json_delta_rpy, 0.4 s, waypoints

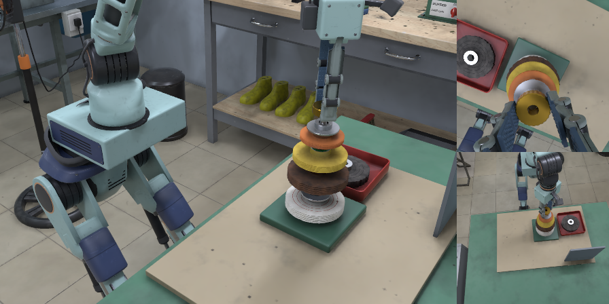R 578 4 259, 0 0 -100, 64 -77 0, 40. Base. Camera 922 -691 630, -53 67 -53, 78 62 0

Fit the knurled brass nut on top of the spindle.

{"arm": {"position": {"x": -0.2, "y": 0.0, "z": -3.0}, "grip": 0.22}, "base": {"forward": 0.0, "left": -0.1, "turn_left": 0.0}}
